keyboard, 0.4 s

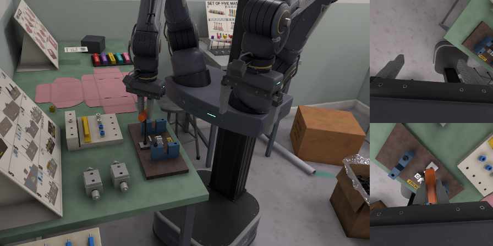R -89 491 841, 0 100 0, -93 0 36, 17. L 163 346 604, 0 100 0, -75 0 66, 110. Base. Camera 633, 4 52 85, 100 -7 0

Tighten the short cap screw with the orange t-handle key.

R> e47 x16
